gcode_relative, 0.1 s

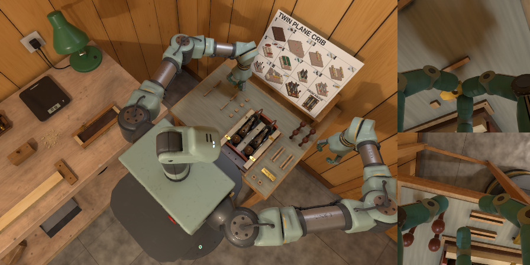R 559 -312 146, 0 0 -100, -96 26 0, 39, tips 0 -28 146, 24 14 147, -24 14 146. L 587 193 83, -4 0 -100, 100 -1 -4, 9, tips 0 7 131, 14 -7 132, -13 -6 132. Base. Camera -53 -159 1153, 28 27 -92, 70 -72 0

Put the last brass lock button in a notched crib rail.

T1 G91 G1 X0.2 Y-0.3 Z-0.2 A0.0 B0.0 C0.0 S39.6
T2 G91 G1 X-9.1 Y-12.6 Z0.9 A0.4 B0.6 C9.2 S0.0
